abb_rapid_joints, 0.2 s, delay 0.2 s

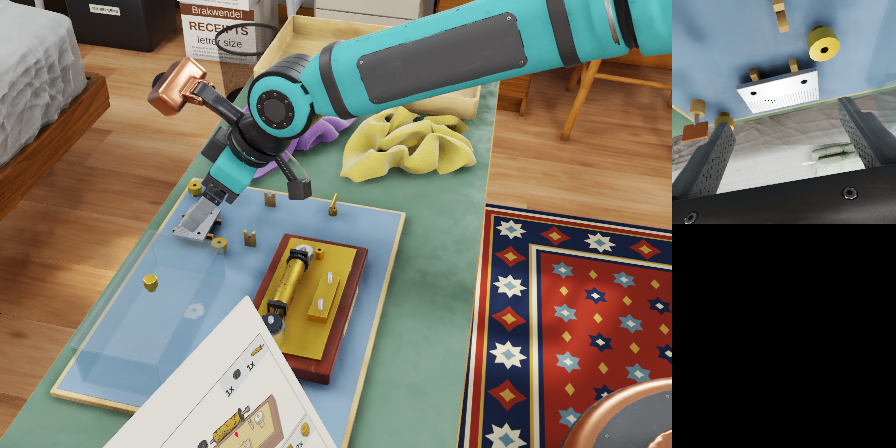R joints -2 11 105 8 28 -12, 861 45 65, 57 9 -82, -14 99 0, 86. Camera 429 680 662, 27 -71 -65, -93 -37 2
MoveAbsJ [-2.2,11.3,105.5,7.7,28.4,-11.6], vmax, fine, tool0;
g_MoveTo 86.1;

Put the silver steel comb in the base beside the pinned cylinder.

MoveAbsJ [-2.4,11.9,105.7,6.9,27.3,-10.5], vmax, fine, tool0;
